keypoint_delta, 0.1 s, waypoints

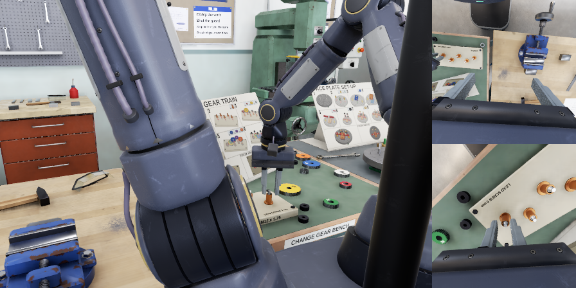R 155 386 847, 0 100 0, -100 0 10, 24. L -160 32 624, 0 100 0, -90 0 -45, 110. Base. Camera 449, 0 29 96, 100 -1 0

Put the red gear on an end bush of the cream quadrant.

R545484528530499495471499501 L501500500499500501499500501 B500500500
